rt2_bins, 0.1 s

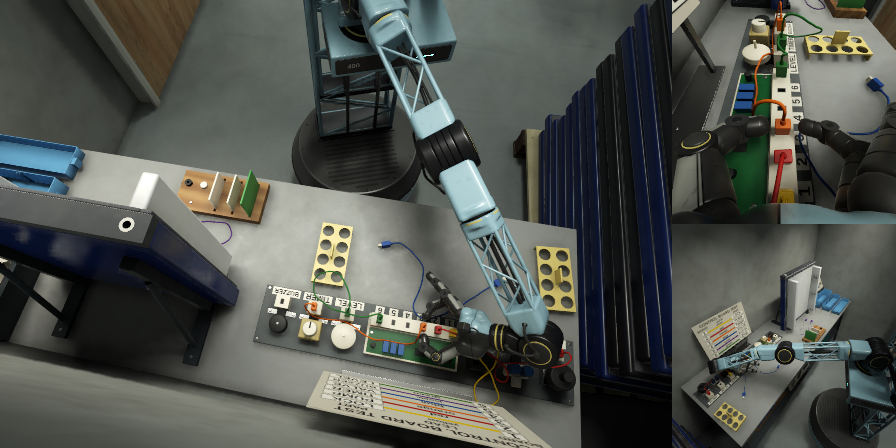R 887 4 64, -32 -78 -54, -92 38 0, 35, tips 0 -30 157, 30 125 157, 0 28 160, -30 125 157. Base. Camera 993 -209 1140, -36 3 -93, 15 99 -3

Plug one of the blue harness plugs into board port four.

0 128 128 131 130 127 127 198 128 128 128 128 128 128 128 128 128 128 128 128 128 128 128
